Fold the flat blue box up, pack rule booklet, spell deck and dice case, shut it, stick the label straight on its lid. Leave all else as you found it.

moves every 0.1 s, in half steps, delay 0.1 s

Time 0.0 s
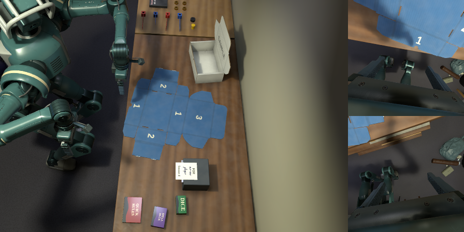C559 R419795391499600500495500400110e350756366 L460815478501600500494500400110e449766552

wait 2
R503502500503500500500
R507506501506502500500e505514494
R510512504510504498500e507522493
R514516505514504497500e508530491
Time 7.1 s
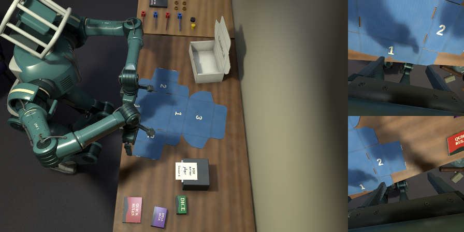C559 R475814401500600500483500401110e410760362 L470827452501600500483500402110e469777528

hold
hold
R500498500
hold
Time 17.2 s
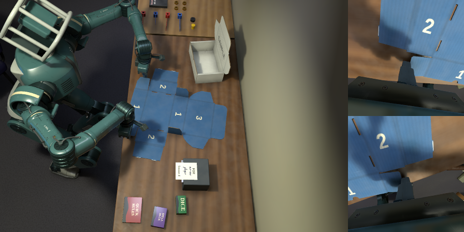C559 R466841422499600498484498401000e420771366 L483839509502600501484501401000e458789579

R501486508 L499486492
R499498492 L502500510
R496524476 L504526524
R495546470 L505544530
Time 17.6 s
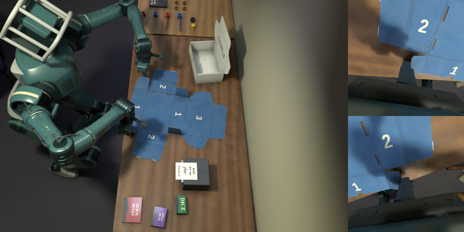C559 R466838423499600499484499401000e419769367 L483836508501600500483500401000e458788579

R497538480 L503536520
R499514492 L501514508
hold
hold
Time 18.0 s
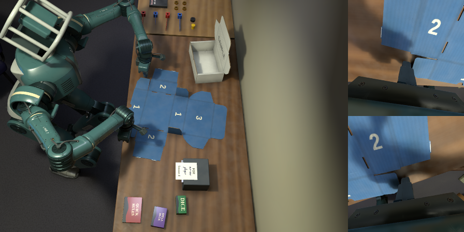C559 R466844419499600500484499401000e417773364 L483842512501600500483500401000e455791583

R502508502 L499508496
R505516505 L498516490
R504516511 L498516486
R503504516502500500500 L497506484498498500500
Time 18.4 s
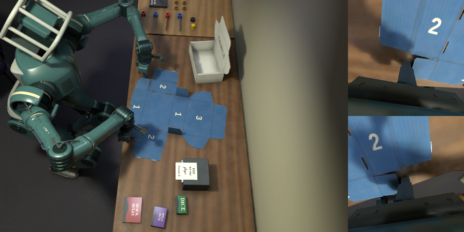C559 R466846419499600499484499401000e418773364 L483844511501600500483500401000e456792582

R503484520512500498500 L497484480488498502500
R504466526524500496500 L496464474476500504500
R506462533532500495500 L494460467470502503500
R507468539533500494500e479506483 L493468461466502504500
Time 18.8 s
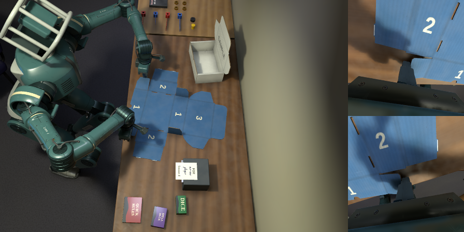C559 R467843422500600507484507402000e417774363 L483841508500600492484492402000e456792582

R508476543533500494500e483508487 L492478457467500506500
R508482547532500494500 L494482454468500506500
R509488553522500496500 L493486446480500503500
R511498561 L489496439492500501500e525496467
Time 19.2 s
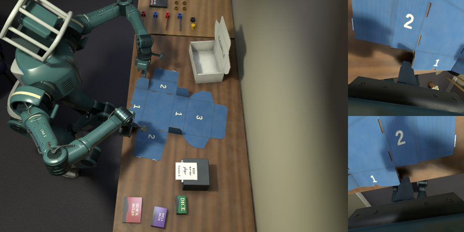C559 R468837431504595530485530406000e414776361 L481835499496595469484469406000e454794585

R511514563 L489514435
R511530561 L489530439
R510540557 L490538441
R509538551e541504538 L491536449
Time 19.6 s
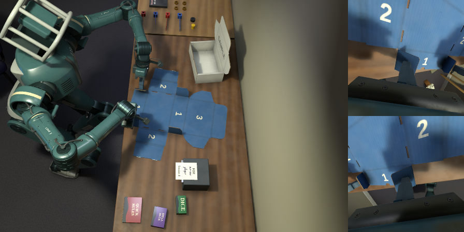C559 R470840444504594533485534407000e422776367 L479838486496594466484466407000e459795577

R504522532 L495522468498500500500
R501500508 L499502492
R497466484500500498500 L505464515500500498500
R497426460497500494500 L511426539501500494500
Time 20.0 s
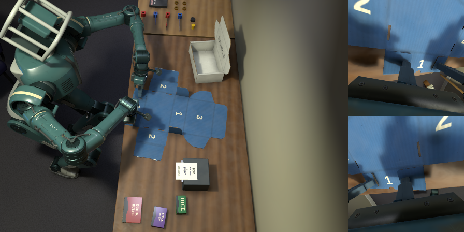C559 R471844451504594533485534407000e427776371 L478842479496594466484466407000e462796571

R503410438489502484500 L522410559505496481500
R513422423481506475500 L539424570509494470500
R528452406478506469500e444476467 L556452579512494463500
R538480394476506468500e445490467 L570480587514494461500
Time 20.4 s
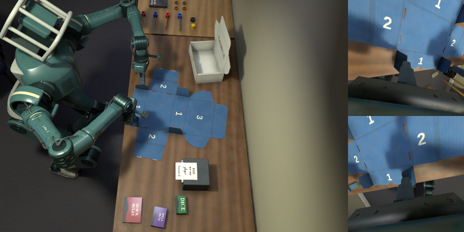C559 R472828439515595526486528405000e418770365 L483826490509595469482471406000e458789579

R540504390476506468500e445504465 L573504593512494461500
R535516388476506468500 L569516595512494461500
R531522387476506466500 L564522597512494461500
R528530392476508466500 L561528593513494459500
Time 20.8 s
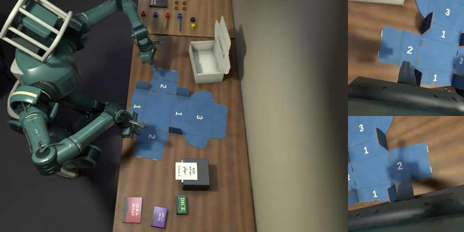C559 R480827416539592509487515402000e406771357 L497825510536591478480484403000e449789591

R524542404476508468500 L553542584513492459500
R519550424478506469500 L542550568510492464500
R511536456486502480500 L525534538506496479500
R504512485 L508512513503500491500
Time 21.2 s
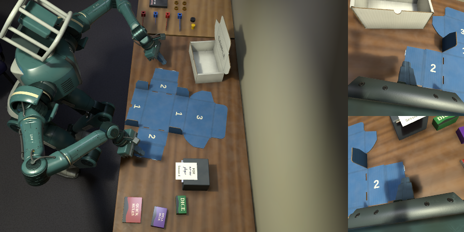C559 R486836395560580492484502401000e396779351 L509833528562578488483498401000e438794600

R502500498498500498500
hold
hold
R501528504 L500528502500498500500e500502500
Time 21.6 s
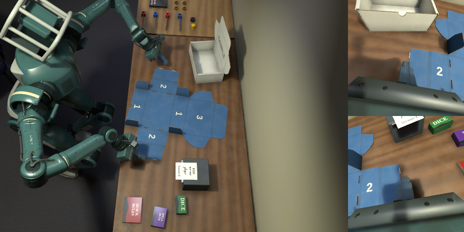C559 R486837393563577490484500401000e395780351 L510835529564576489483500401000e437795601

R501552506 L499554504e498510500
R505548505 L504550501e504508497
R509526505 L507528495e509508492
R508510513 L505510485e514506489
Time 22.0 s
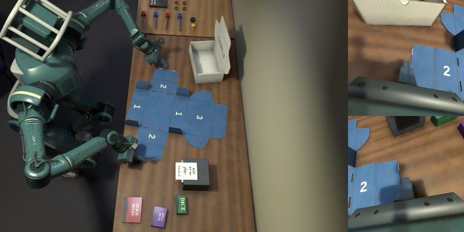C559 R487845394563577490484500401000e398782351 L510843530565576490484500401000e437796601

R507506519 L499506480
R507506517 L499504484
R504504510
R503498508 L501498494
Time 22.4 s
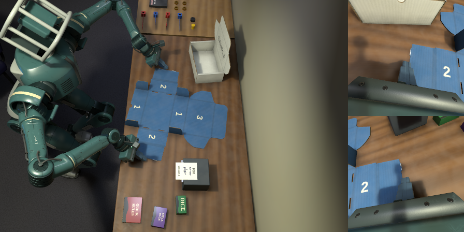C559 R487845396563577489484499401000e400782352 L511843528565575491485501401000e439796599

R503490508 L501490494
R504478510 L501478492
R502470512 L498470488
R502468514e503478506 L495468485
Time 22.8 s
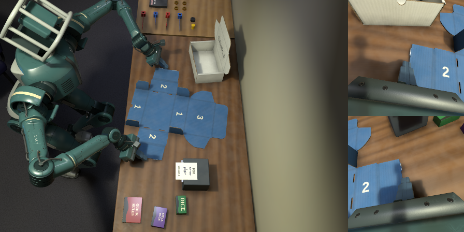C559 R488844396562577489484499401000e400782352 L511841528565576491485501401000e439796599

R503468518e505480505 L497468480
R502470522 L496470476
R502474524 L496474474
R503474528 L493476473
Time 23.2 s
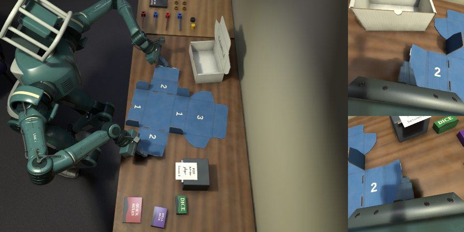C559 R488837398562577489484499401000e401778353 L511835525565576491485501401000e441794598

R503478528 L493480473
R500486510502498500500 L496486489
R499496492 L499496508
R498514478 L504516522
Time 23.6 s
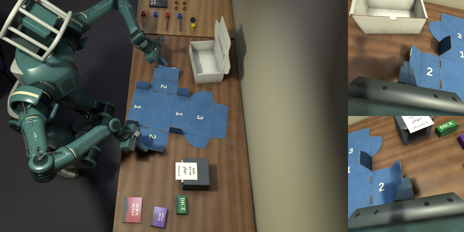C559 R489833401563577489484499401000e402776354 L510830522565576490485501401000e443792596

R498534474 L507536527
R499546470 L509546527
R499544472 L509544527
R499526482 L505526517
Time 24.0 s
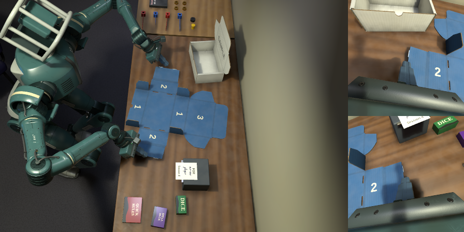C559 R488838396563577490484500401000e399780352 L511836527565576489484500401000e439794599

L501508508
hold
hold
R492514503 L489514498
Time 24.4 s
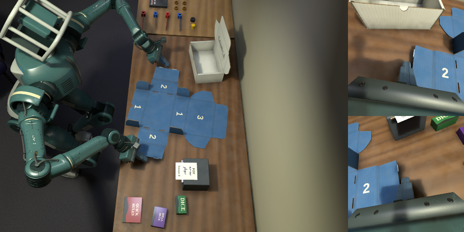C559 R488842394563577490484500401000e398781352 L512840530565576489484500401000e437795600

R487526508 L481526493
R490522514 L484522489
R499504518 L493502483
R503468520e512478508 L497468480
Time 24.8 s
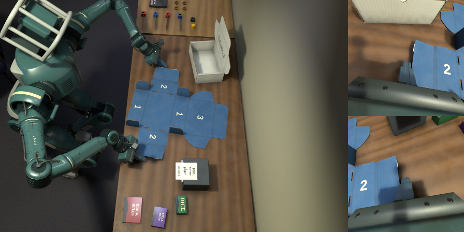C559 R486845395563577490484500401000e398783352 L509843528565576489484500401000e437797600

R505438528 L495438470
R505422538 L493424461
R507426541 L494426456500500502500
R509432551503498504500 L493430448499500504500e539468465
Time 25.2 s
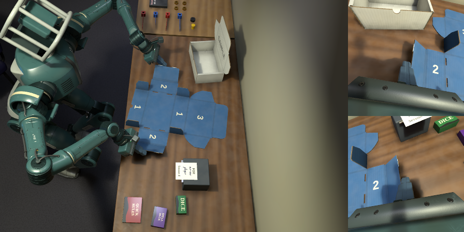C559 R487835400563577489484499401000e401777353 L508833524565576490484500401000e441794598

R510438559505496507500 L492438441497502509500e543466458
R512446567508496511500 L490446433496504513500e545468454
R513456573511494516500 L489456427495506519500
R514466579516492520500 L488466421492510522500
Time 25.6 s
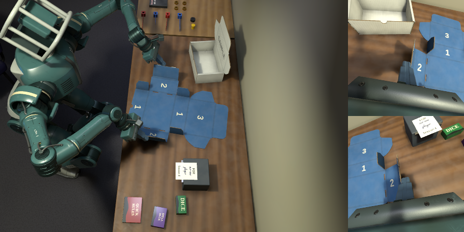C559 R489822412559580493486502401000e408770359 L506820512560579488483498401000e450787589

R514474583520490519500 L490474417486512525500
R515488587526488520500e543492535 L489488413480512528500
R515502589530486519500e542504531 L487502411477514528500
R515516589534486520500e543520527 L487516411475514529500
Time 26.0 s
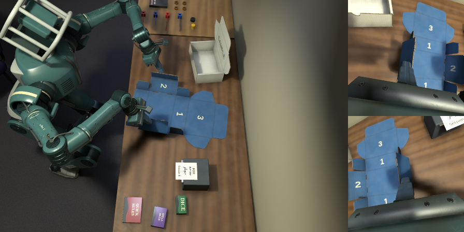C559 R492816429547588509492514401000e417765367 L504814494543587476477485404000e458784578

R514526581536486520500e540532521 L488524419473512529500
R509520549524492512500e524526512 L493520448481508520500
R504508511509498505500 L500508488
R496488466497502505500 L506488533505498503500
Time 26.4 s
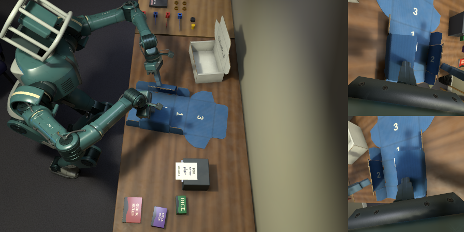C559 R494819445533589532497535406000e425770372 L501817478523588459474465410000e463789570

R490478431492502510500 L512476567511496506500
R485478415490502510500 L515478585512496508500
R487490411492504510500 L516490591512498508500
R487504411492504512500 L514504591513498506500
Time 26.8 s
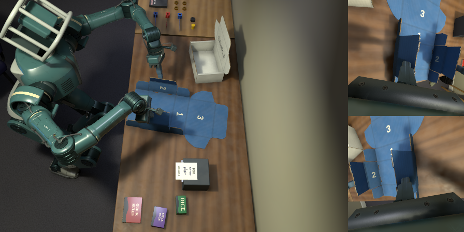C559 R492816434528592528494531405000e421770368 L503813490520591463477468408000e460787575

R488506417492502512500e472502479 L512506581511498506500
R492476453 L506476548507498505500
R493442495496502501528 L500442502505500503540
R472450535489504494500 L492450443511500504540e533454435
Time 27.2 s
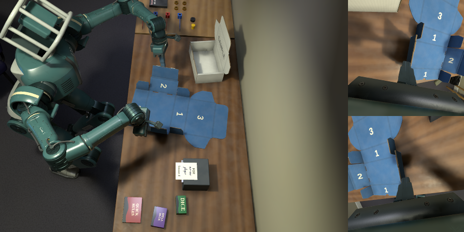C559 R490814418522595523491526404000e415770363 L505812506516594470479474406000e456786581

R448482560480506489500 L484484399520498511540
R435504568475506486500 L484520383525496514540
R434514566477506486500 L487546391525496514540
R439540555477506486500e511468527 L493580416524498512540
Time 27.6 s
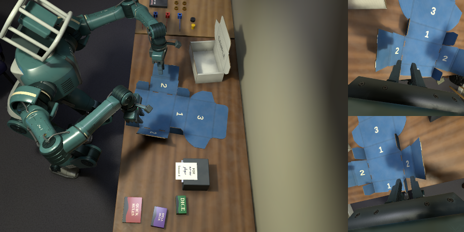C559 R481808428530595510489514402028e415762366 L503807488510598482482484403030e465778562

R448566541478506488500e522478531 L498606441522498512540
R458586528484506493500e528498523 L502620455516498509540
R465590518493504495500e529514515 L503616459507500505540
R479558510 L503572473502500500534
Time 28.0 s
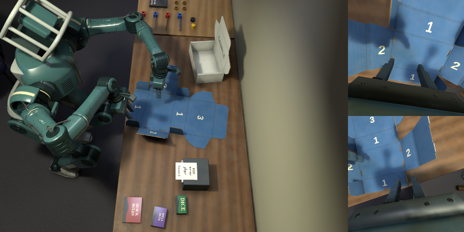C559 R469820437539592494485500401028e419758372 L502828474501600499484499401066e470784542

R492520503 L503526491
hold
hold
hold
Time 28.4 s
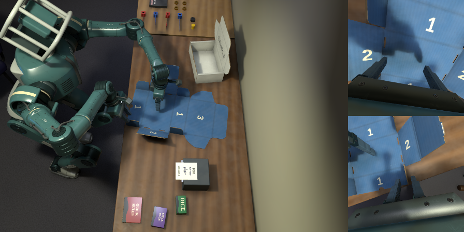C559 R467828439540592493484500401028e421760373 L502837470501600500484500401100e470788539

hold
hold
L500498500
hold
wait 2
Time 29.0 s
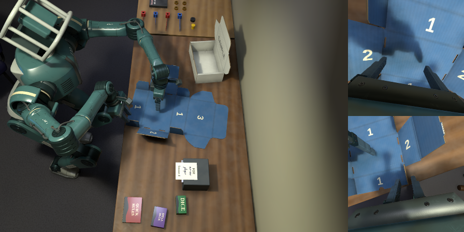C559 R467828439539592494484500401028e421760373 L502837470501600499484500401100e470788539

R502526502498500490500 L500526500
R506548501497498480496 L500552500
R504554501497498480500 L502558502
R502542500500500486496 L500544502
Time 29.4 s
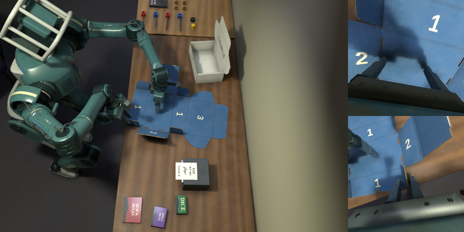C559 R467834439547588492485500401024e423762373 L503844470501600500484500401100e470791539

R500524500501500492500 L500530500
R502510500500500498496 L500532500
hold
R502502500500500500496
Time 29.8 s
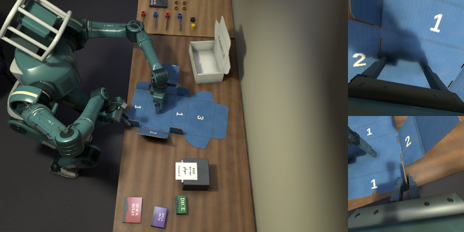C559 R467838439552585492485500401016e425765374 L503844470502600500484500401100e470792539

hold
R502502500500500502497
hold
R504500499500500500497
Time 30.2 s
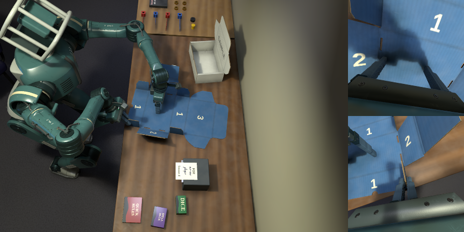C559 R467839439552585492485500401008e425765374 L503844470502600500484500401100e470792539

hold
R504500497499500504500
R510494496501500520500
R515488495504502536497
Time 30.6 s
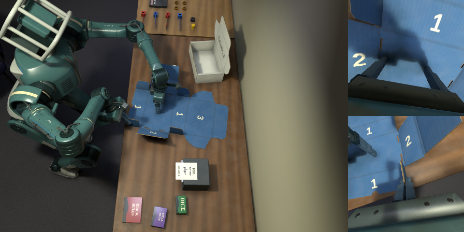C559 R467838439550586493485500401003e425765374 L503844470502600500484500401100e470792539

R519486495506502546500
R521486494506500548500
R521488494506500548505
R523492494506500548500
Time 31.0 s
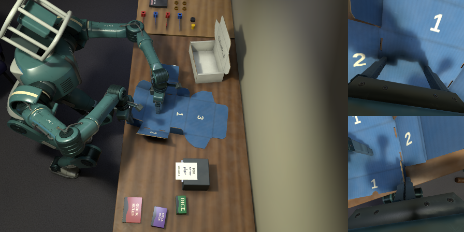C559 R471835439519598497485500401002e425765374 L503844470502600500485500401100e470792539

R523494494506500548500
R525496494506500546500e535516537
R525498494506500546500e538520542
R527502493506500548500e543530549
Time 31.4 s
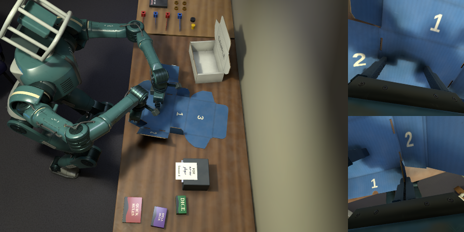C559 R475833438485599503485500401002e432768380 L503844470502600500485500401100e470792539

R525508494506500548500e544536555
R527514493505500542500
R529522493502500526500
R533530492
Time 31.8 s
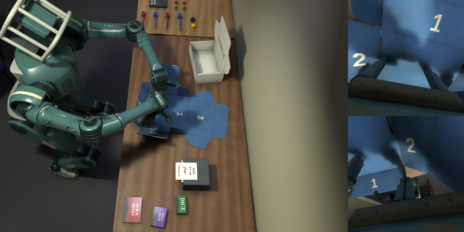C559 R480832437454588508485501401002e441775391 L503844470502600500485500401100e470792539

R537536491498500498505
R539542491497500496505
R535546492
R529544493
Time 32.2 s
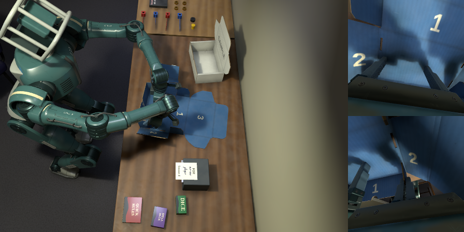C559 R486835436451587508485500401003e445780399 L503844470502600500485500401100e470792539

R511522496499500492500
R496498499498500488525
R492488499498500488500
R502484500498500488500
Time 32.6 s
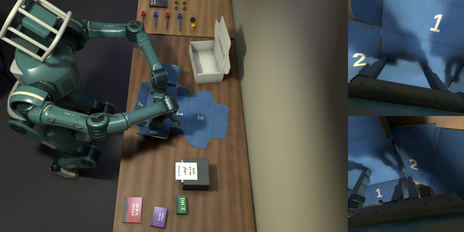C559 R487836436456589507484500401016e445780399 L503844470502600500485500401100e470792539

R537498493497500480500
R575506489495498470500
R595512487494498465500
R597514485494500465500
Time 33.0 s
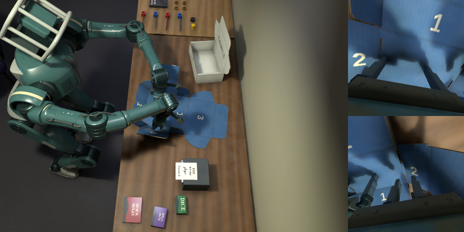C559 R497835434472596504485500401028e445778399 L503844470502600500485500401100e470792539

R597514483496500464500
R597514485495500462500
R597516485493500463500
R591516486494500467500
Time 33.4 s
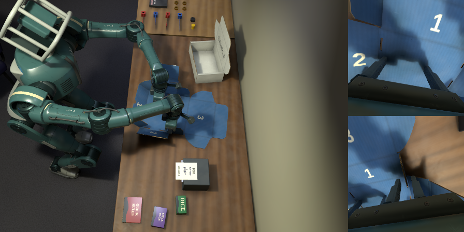C559 R517838431498600501485501401028e447779405 L503844470502600500485500401100e470792539

R559512490496500478500
hold
hold
hold
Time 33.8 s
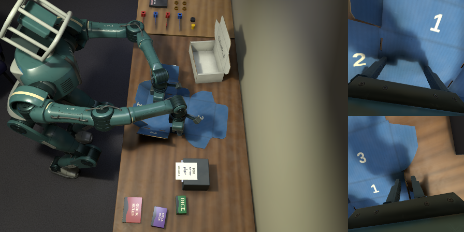C559 R526839430511599499485500401028e448782410 L503844470502600500485500401100e470792539

hold
hold
R504506501500500500500
R504508501
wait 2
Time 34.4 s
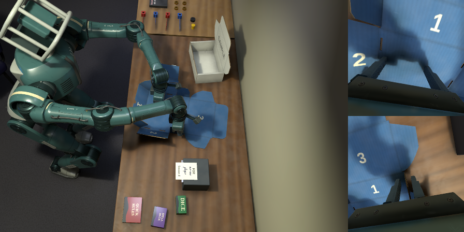C559 R527840430511599499485500401028e448782410 L503844470502600500485500401100e470792539

hold
R506502499500500498496
hold
R506502499500500498496
R504504499500500500496
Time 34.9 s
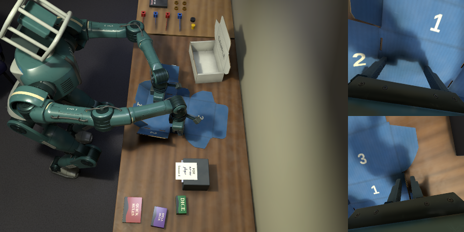C559 R527840430512599498485500401022e448782410 L503844470502600500485500401100e470792539

R502504500500500500496
R502504500500500500496
R504502499500500500496
R504504499500498500496
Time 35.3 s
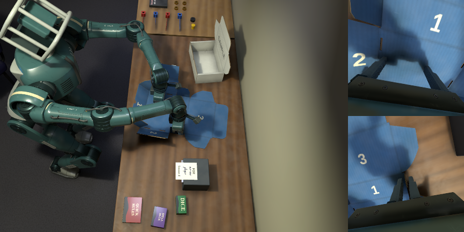C559 R527840430513599498485500401014e448782409 L503844470502600500485500401100e470792539

R502504502500498500496
R502504500500500502497
R502502500500500502497
R502504500
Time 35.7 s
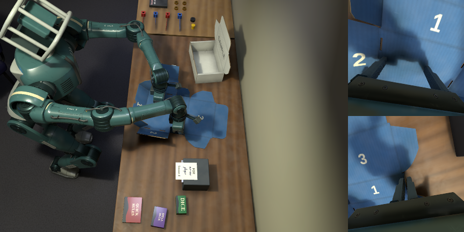C559 R527840430513599498485500401005e448782409 L503844470502600500485500401100e470792539

R502504500500500500497
hold
hold
R503502495498502498500e495490495
